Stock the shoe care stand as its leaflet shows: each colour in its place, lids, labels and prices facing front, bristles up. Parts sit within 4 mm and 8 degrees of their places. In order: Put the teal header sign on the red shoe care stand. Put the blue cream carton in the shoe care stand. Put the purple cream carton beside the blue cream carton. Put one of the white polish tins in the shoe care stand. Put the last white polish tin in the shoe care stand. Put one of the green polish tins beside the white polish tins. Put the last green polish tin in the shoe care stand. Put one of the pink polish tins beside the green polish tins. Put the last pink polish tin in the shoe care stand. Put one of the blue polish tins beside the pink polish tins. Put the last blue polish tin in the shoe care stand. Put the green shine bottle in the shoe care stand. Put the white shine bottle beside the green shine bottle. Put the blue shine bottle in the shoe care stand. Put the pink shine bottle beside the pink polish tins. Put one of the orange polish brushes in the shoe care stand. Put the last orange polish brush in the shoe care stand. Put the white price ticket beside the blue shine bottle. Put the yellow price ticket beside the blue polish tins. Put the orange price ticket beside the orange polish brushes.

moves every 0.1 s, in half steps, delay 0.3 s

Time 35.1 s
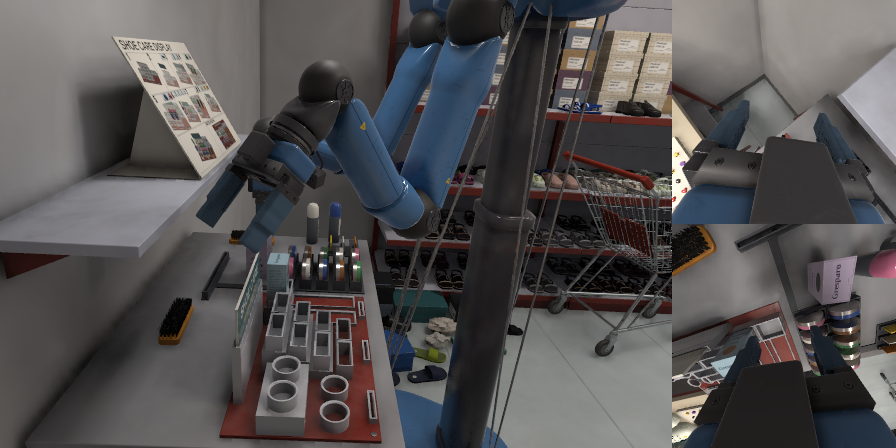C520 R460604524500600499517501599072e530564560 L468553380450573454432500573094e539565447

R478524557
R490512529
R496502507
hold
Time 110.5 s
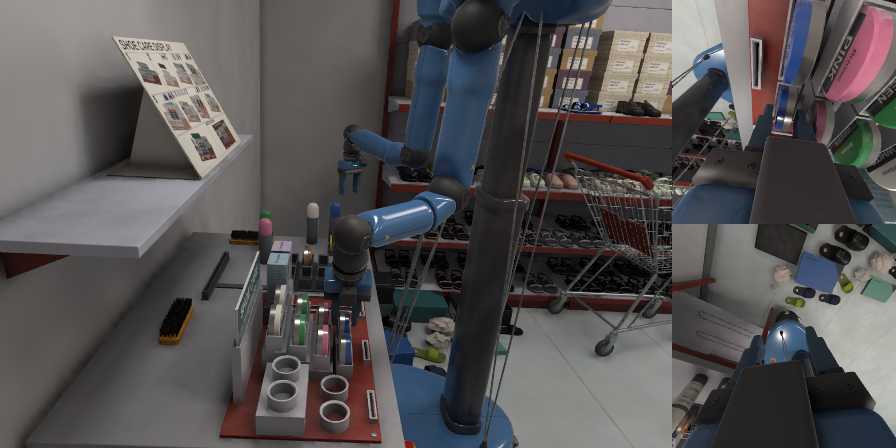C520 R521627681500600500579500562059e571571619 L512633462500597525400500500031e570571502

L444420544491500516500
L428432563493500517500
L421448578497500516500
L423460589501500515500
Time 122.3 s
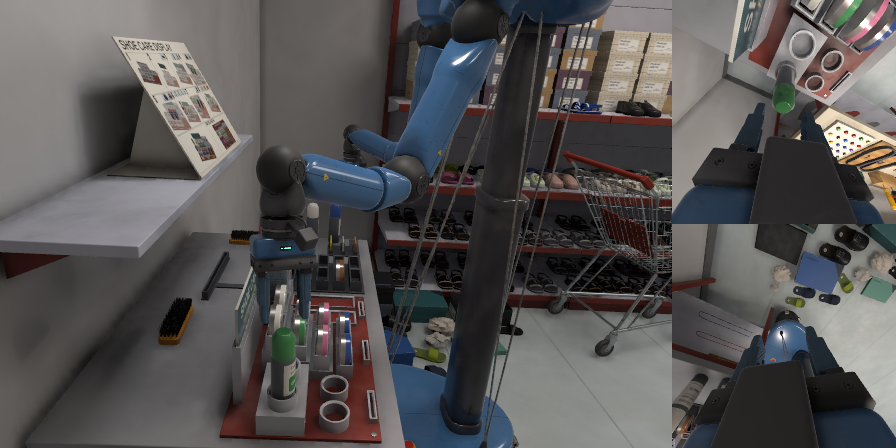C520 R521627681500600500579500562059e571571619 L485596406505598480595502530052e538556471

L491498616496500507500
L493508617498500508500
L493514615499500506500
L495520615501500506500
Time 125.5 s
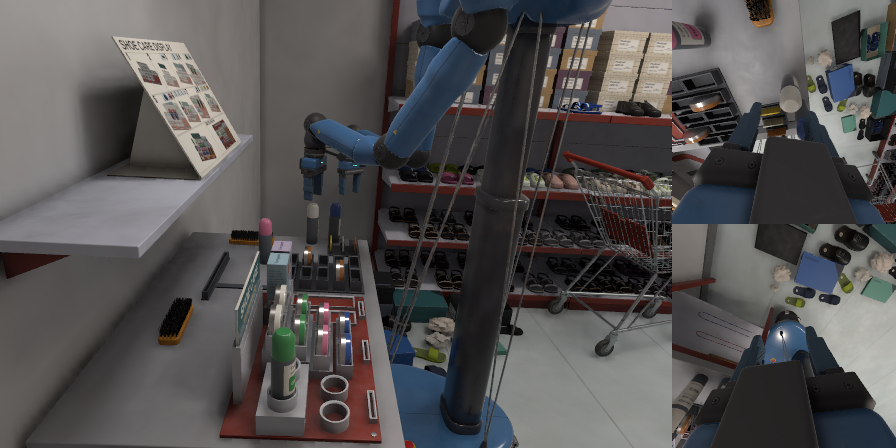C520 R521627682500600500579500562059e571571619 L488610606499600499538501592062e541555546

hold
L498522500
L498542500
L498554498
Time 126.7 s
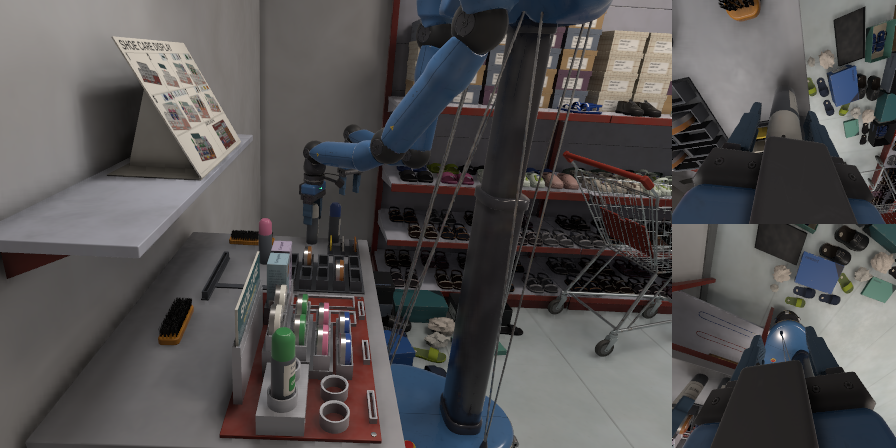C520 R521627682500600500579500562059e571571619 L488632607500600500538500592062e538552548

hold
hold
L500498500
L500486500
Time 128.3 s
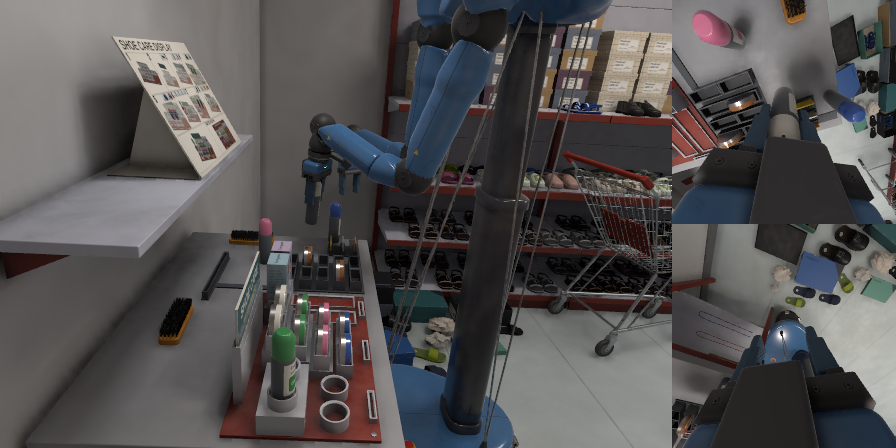C520 R521627681500600500579500562059e571571619 L489602574489599509551498586039e555568521

L498470387496518511500
L497472385492518511500
L497476385489518512500
L497478385489518512500
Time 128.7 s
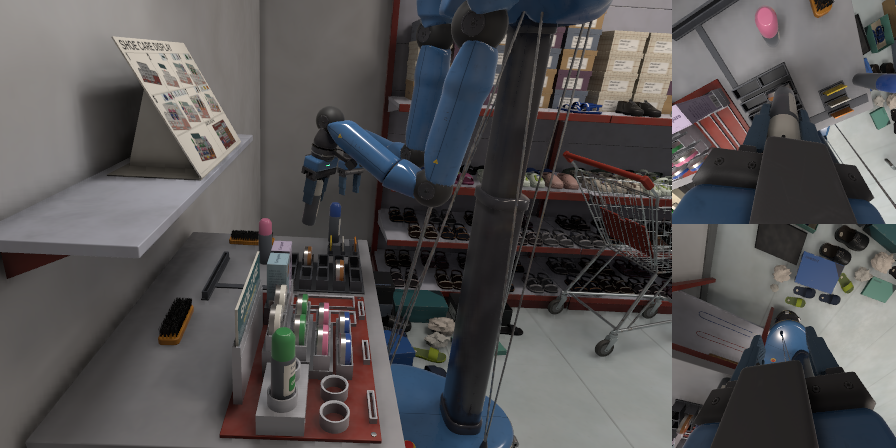C520 R521627681500600500579500562059e571571619 L489595549481598510562504579039e565571511

L495478383488518510500
L493482382484518509500
L493484380482520509500
L493486380480520506500
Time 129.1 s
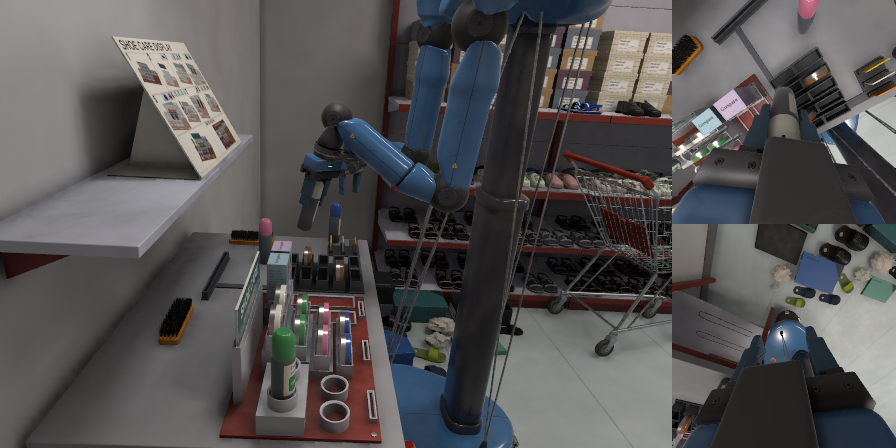C520 R521627681500600500579500562059e571571619 L488589524474596506571515569039e572571507

L493488380479520504500
L493490380480520500500
L491494380480522498500
L490496380480524496500
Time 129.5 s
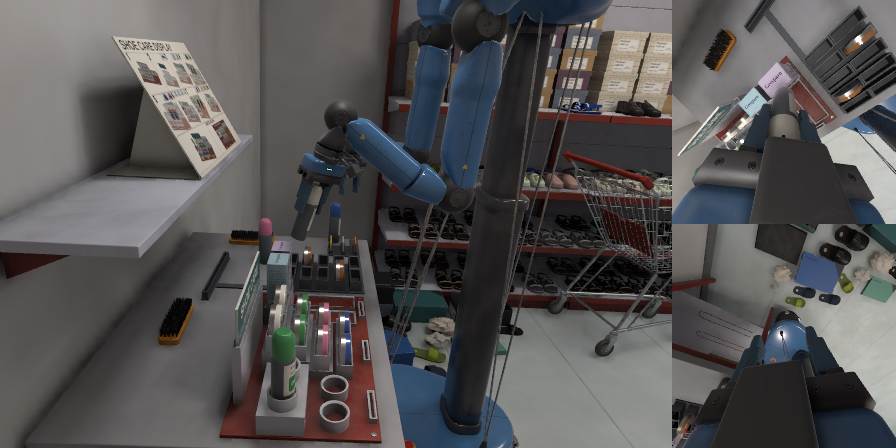C520 R521627681500600500579500562059e571571619 L487586497470595497580527554039e573571506

L491498380481524494500
L492502378484524491500
L491508380486526487500
L491512382489528485500
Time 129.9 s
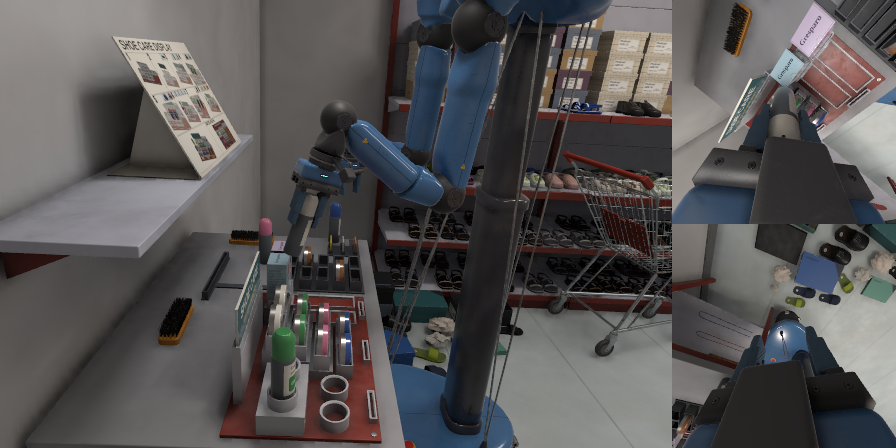C520 R521627682500600500579500562059e571571619 L486585471472595490589530535039e566571503

L493518384491528484500
L494526387496528481500
L495536391502526478500
L499554402509516477500
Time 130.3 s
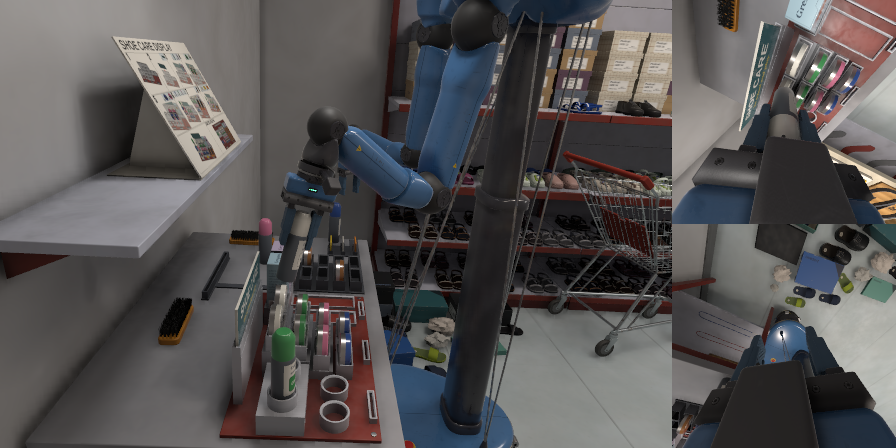C520 R521627681500600500579500562059e571571619 L484588446480597487597522514039e555568493

L502570417513508478500
L503576445511502484500
L504574472508500489500
L504558489
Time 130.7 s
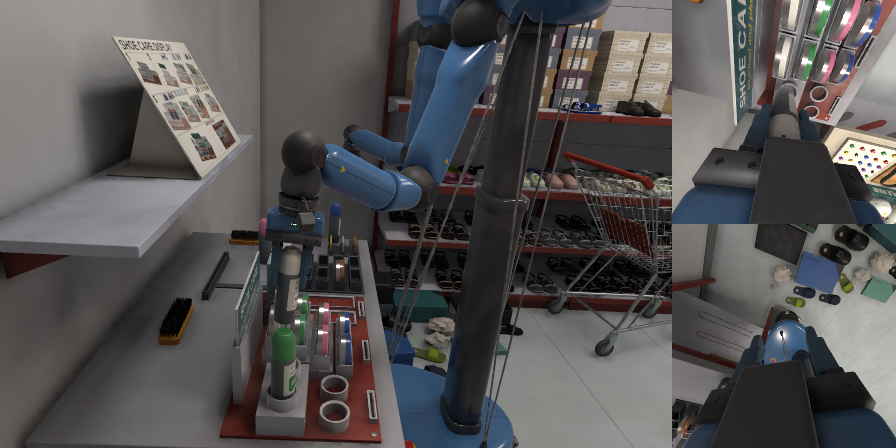C520 R521627681500600500579500562059e571571619 L484598426493600494600507502039e546563482

L500536498
L500518502500500500500
hold
hold
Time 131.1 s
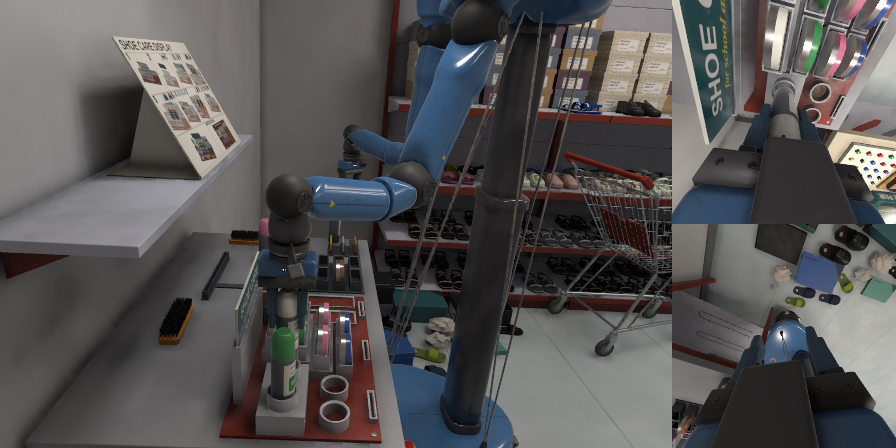C520 R521627681500600500579500562059e571571619 L485613420500600500600500502039e542560476

L500504500
L502506500
L502510500
L500516500
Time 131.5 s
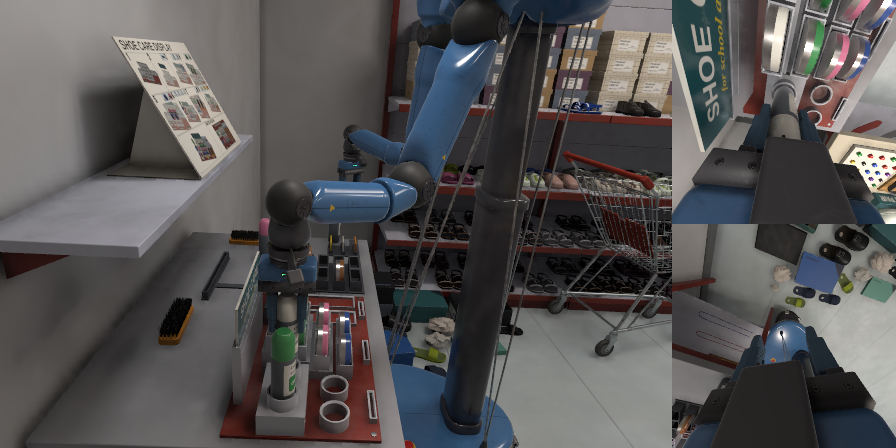C520 R521627681500600500579500562059e571571619 L484614420500600500600500502039e542560476

L500518500
L500520500
L500520500
L500516500
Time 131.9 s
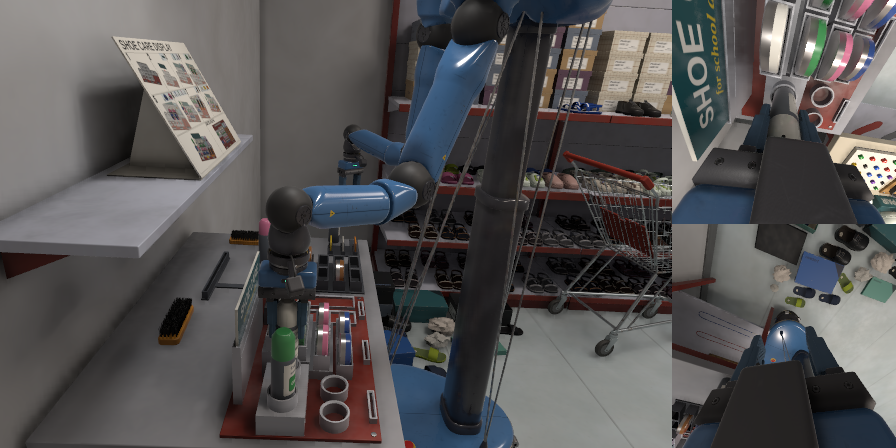C520 R521627681500600500579500562059e571571619 L485617421500600500600500502039e542560476

hold
hold
L502500502500500500513
hold
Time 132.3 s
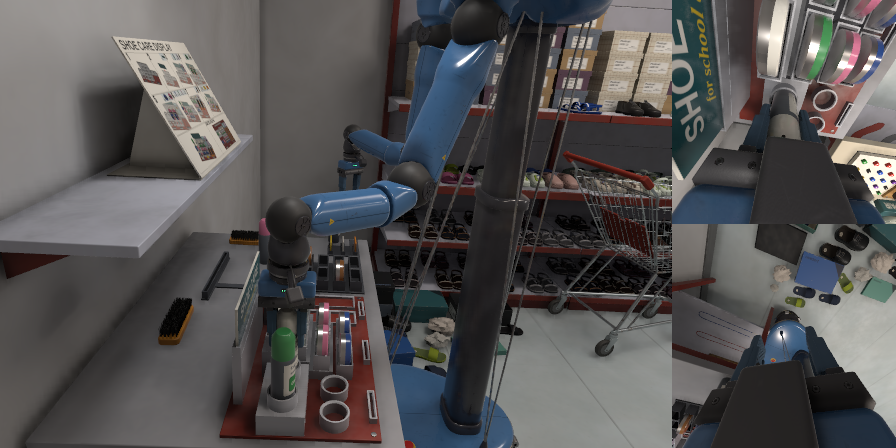C520 R521627681500600500579500562059e571571619 L485621420500600500600500502039e542560476

L500500500
hold
hold
hold
L500496500
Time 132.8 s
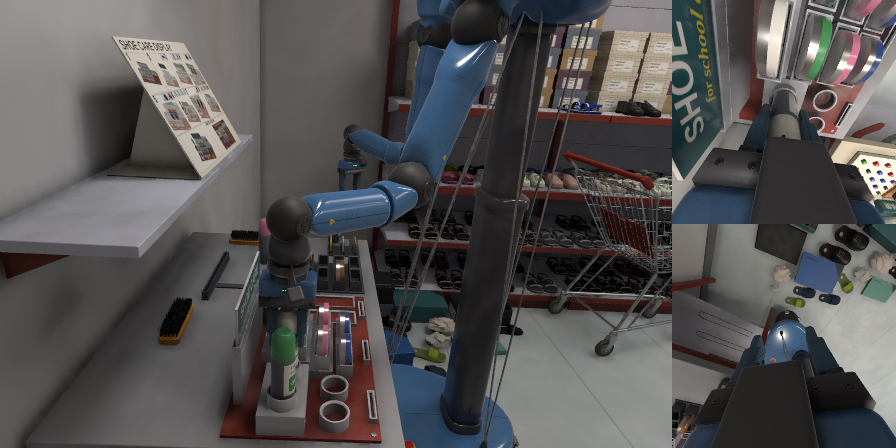C520 R521627682500600500579500562059e571571619 L485621421500600500600500502051e542560476

L500480500
L500462500
L502450500
L502442500
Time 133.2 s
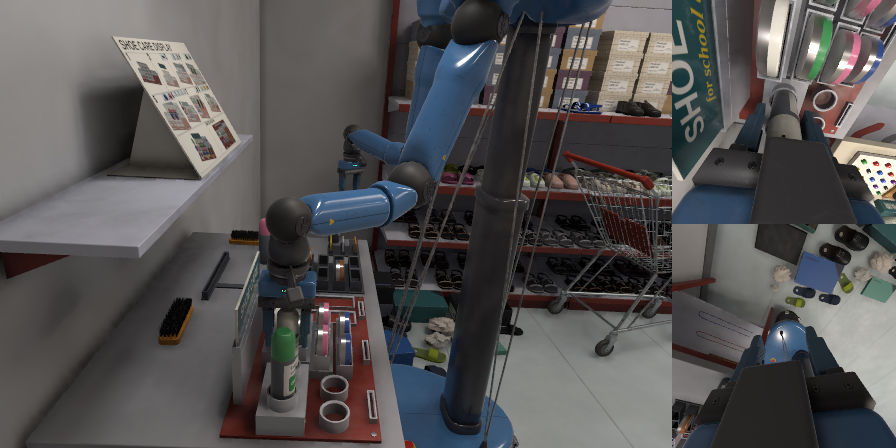C520 R521627681500600500579500562059e571571619 L485620421500600500600500502052e542560476

L500440500
L500440502500498500500
L495444515497484504500
L489450533493468507510
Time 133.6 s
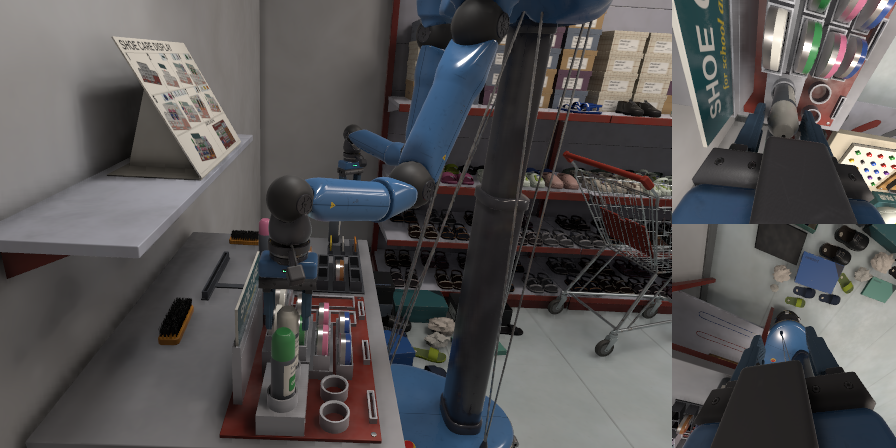C520 R521627681500600500579500562059e571571619 L485608421500600500600500502052e542559475

L487464565490454510500
L485476593489442512500
L486490609493440513500
L489500616497444514500
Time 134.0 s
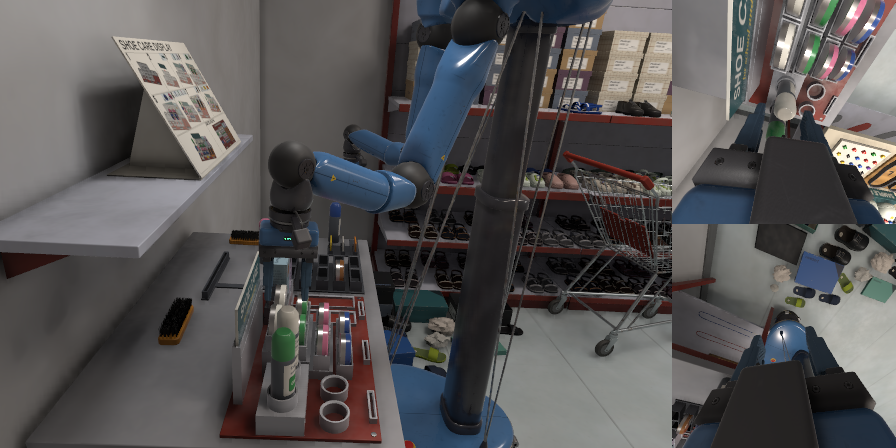C520 R521627681500600500579500562059e571571619 L483597426496600495598504519052e544562481

L495508617502446513500
L497512616504448513500
L501514616508452512500
L503514619511454508500
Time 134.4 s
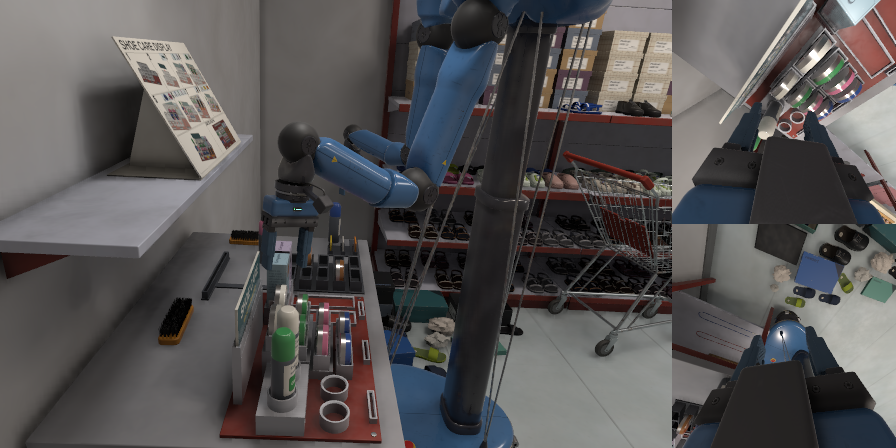C520 R521627682500600500579500562059e571571619 L480595451490599487580516558062e552568495

L505516619513456507500
L507516620515456505500
L508516622518458504500
L510516622518460502500
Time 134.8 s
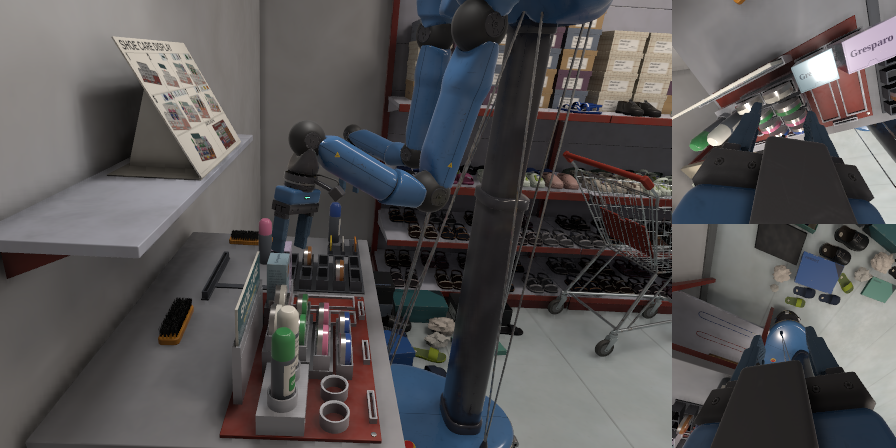C520 R521627681500600500579500562059e571571619 L481598477487598488551517584062e561570503

L512516621521460498500
L512516621521460496500
L514516621520462494500
L518516622520464492500
